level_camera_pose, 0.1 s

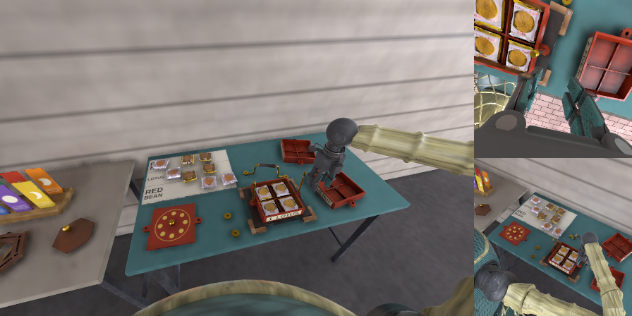R 319 534 465, 0 100 0, 96 0 28, 47. Base. Head -10 41. Camera 694, 0 66 75, 100 0 0
R580634366500600500596500528047 B500500500 E500500

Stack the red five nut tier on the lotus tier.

R592635372500600500595500531040 E501500
